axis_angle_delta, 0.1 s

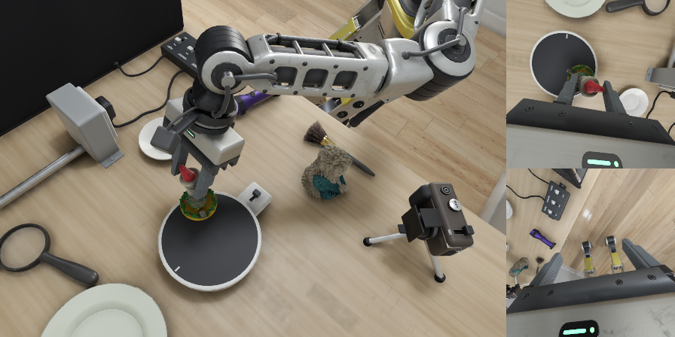R 431 13 346, 0 0 -100, 0 -100 0, 110. L 521 570 137, 25 22 -94, 65 -76 0, 45. Camera 474 828 604, -10 -51 -86, -100 6 8

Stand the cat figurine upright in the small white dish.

right position: 0.0 0.0 0.0
left position: 1.8 -4.7 0.1; rotation: 0.00 0.00 -1.00 5.5; gripper: 3.5
